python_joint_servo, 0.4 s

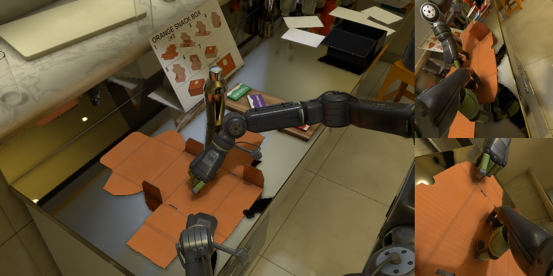R joints 65 18 -76 62 90 -50 -60, 582 -6 0, 25 1 -97, 2 100 1, 30, tips 16 16 107, 16 78 108, 6 44 74, -10 40 66, -22 39 60. L joints 56 55 -77 105 75 -38 -27, 468 155 2, 21 0 -98, -34 94 -8, 30, tips 16 -16 107, 16 -77 108, 6 -44 74, -10 -40 66, -22 -39 59. Torso joints 393. Base. Camera 115 620 911, 43 -60 -67, -82 -58 -1
right.servo_j([1.142, 0.307, -1.328, 1.084, 1.568, -0.872, -1.051])
right.gripper.move(0.030)
right.move_thumb(0.016, 0.016, 0.107)
right.move_index(0.016, 0.078, 0.108)
right.move_middle(0.006, 0.044, 0.074)
right.move_ring(-0.010, 0.040, 0.066)
right.move_little(-0.022, 0.039, 0.060)
left.servo_j([0.975, 0.952, -1.342, 1.828, 1.308, -0.668, -0.479])
left.gripper.move(0.030)
left.move_thumb(0.016, -0.016, 0.107)
left.move_index(0.016, -0.077, 0.108)
left.move_middle(0.006, -0.044, 0.074)
left.move_ring(-0.010, -0.040, 0.066)
left.move_little(-0.022, -0.039, 0.059)
torso.move(0.393)
base.move(0.000, 0.000, 0.000)

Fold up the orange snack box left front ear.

right.servo_j([1.108, 0.294, -1.326, 1.042, 1.583, -0.855, -1.102])
right.gripper.move(0.034)
right.move_thumb(0.017, 0.014, 0.109)
right.move_index(0.016, 0.081, 0.109)
right.move_middle(0.006, 0.044, 0.075)
right.move_little(-0.021, 0.039, 0.060)
left.servo_j([0.971, 0.933, -1.345, 1.813, 1.296, -0.667, -0.472])
left.move_thumb(0.016, -0.015, 0.107)
left.move_ring(-0.010, -0.040, 0.065)
left.move_little(-0.021, -0.039, 0.059)
